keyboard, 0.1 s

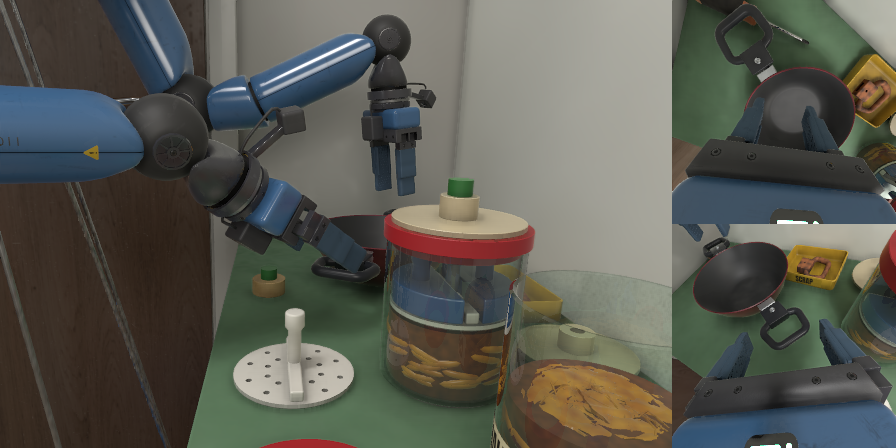R -10 157 562, 63 57 53, 65 0 -76, 94. L 100 119 811, 12 99 3, 48 -3 -88, 54. Base. Camera 252, 1 23 97, 100 -3 0

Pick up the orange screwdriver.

R> f8 L> f6
